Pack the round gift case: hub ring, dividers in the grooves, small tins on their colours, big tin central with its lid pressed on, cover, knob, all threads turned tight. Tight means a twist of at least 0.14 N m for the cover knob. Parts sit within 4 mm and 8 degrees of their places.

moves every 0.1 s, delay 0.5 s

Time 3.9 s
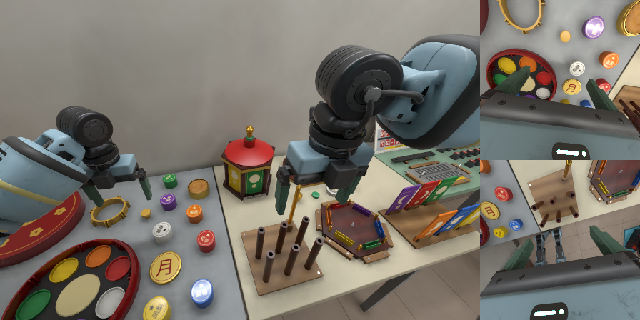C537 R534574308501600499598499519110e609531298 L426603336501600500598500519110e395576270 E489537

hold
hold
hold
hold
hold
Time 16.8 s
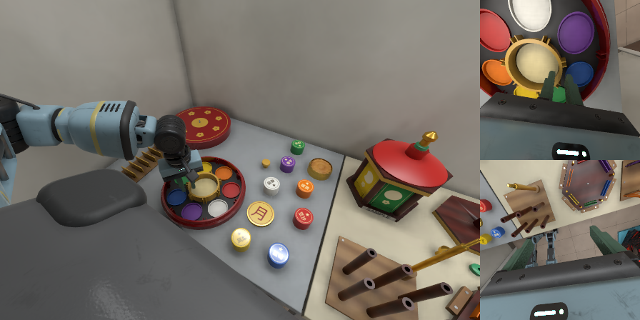C545 R602571249500600500583500444110e630534179 L459627342500600500408500460020e387552319 E534546

L470500541500485500500
L470499542500485500500
L469499543500485500500e508499508
L469500542500485500500e511499510
L472500539501486500500
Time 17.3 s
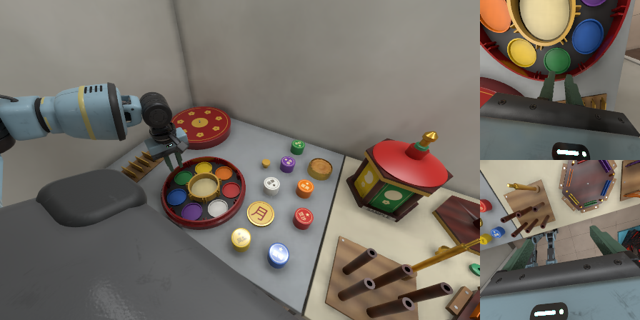C545 R602571249500600500583500444110e630534179 L445624362500600500421500439020e385551316 E534546

L477501531501488501500
L483502523501491501500
L491503513
L496505506500498500500
L499505502
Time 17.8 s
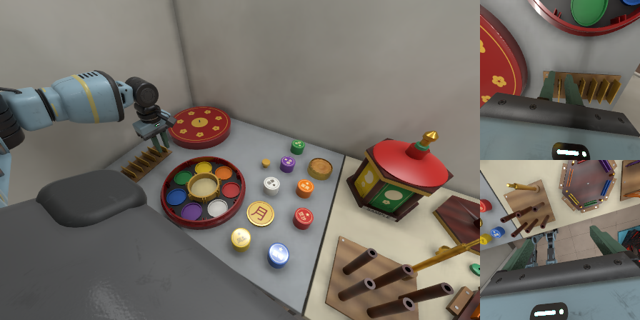C545 R602571249500600500583500444110e630534179 L430624382501600499439500421020e388551319 E534546

L500505500
hold
L500502499
L500501500
hold
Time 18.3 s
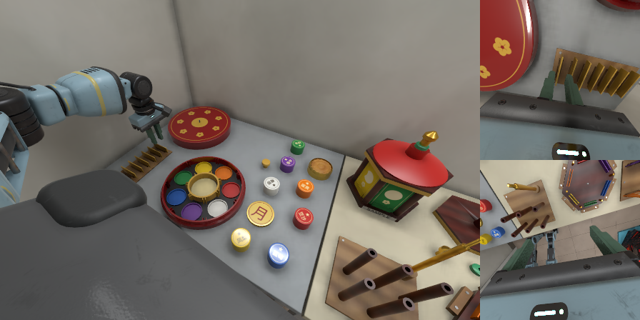C545 R602571249500600500583500444110e630534179 L422625393500600500451500413020e394553323 E534546

hold
hold
L500504500
L499508501
L499513502500501500500
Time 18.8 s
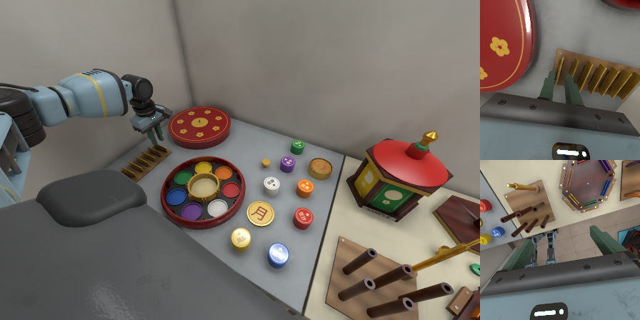C545 R602571249500600500583500444110e630534179 L422627393500600500450500413020e394553323 E534546

L499516502
L500514500
L500509500
L500504500
hold
L500500500
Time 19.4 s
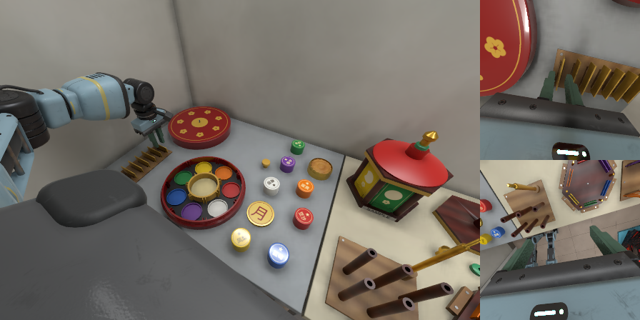C545 R602571249500600500583500444110e630534179 L421632393500600500450500414020e395555324 E534546

L500500500500500500480
hold
hold
hold
hold
hold
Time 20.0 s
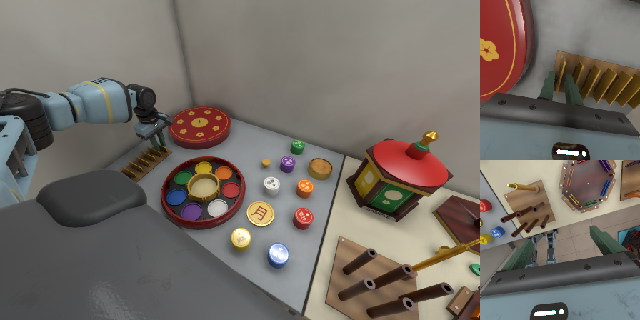C545 R602571249500600500583500444110e630534179 L421634393500600500450500414020e396556325 E534546

L500490500
L500480500
L502473498500502500500
L506473496500504500500
L513482493500509500500
L522492490500515500500
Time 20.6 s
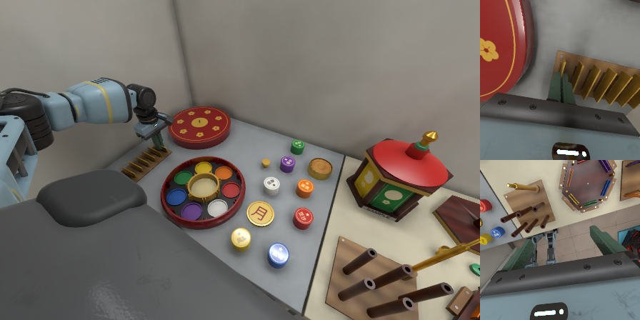C545 R602571249500600500583500444110e630534179 L421633393500600500450500414002e395555324 E534546

L527499487500518501500e502496502
L528500486500519500500
L529500486500519499500
L528501486500519500500
L528500486500520500500
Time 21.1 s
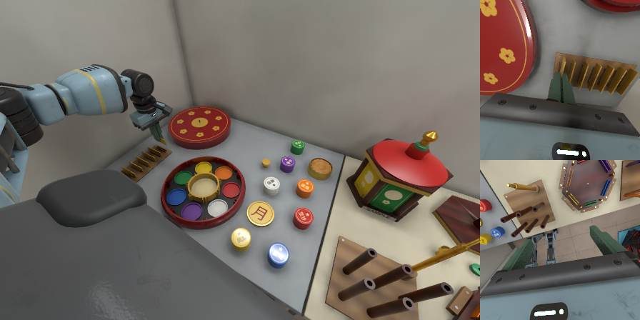C545 R602571249500600500583500444110e630534179 L425622391500600500441500419002e393552323 E534546

L528500486499519500500
L528500486499519500500
L529500486500519500500
L528500486500519500500
L528500486500519500500
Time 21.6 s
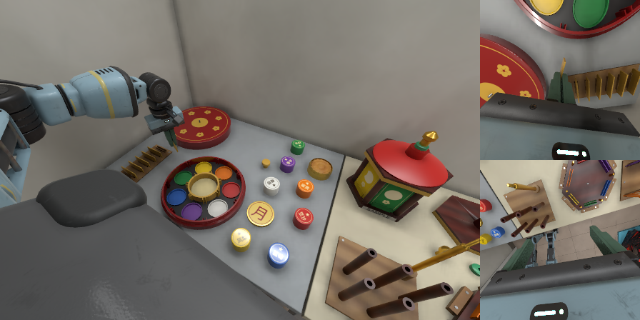C545 R602571249500600500583500444110e630534179 L441622384500600501417500445002e394552324 E534546

L528500486500520500500
L528500486500520500500e512498507
L528500486500519500500
L528500487500519500500
L527501487500518500500
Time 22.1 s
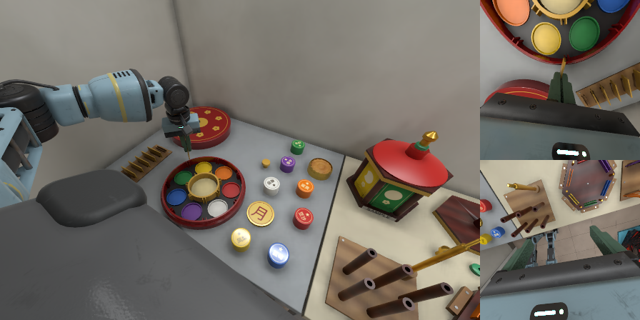C545 R602571249500600500583500444110e630534179 L456622376500600500402500478002e398552327 E534546

L524501488500516500500
L517503491500511500500
L510505495500507500500
L504506499
L501506500
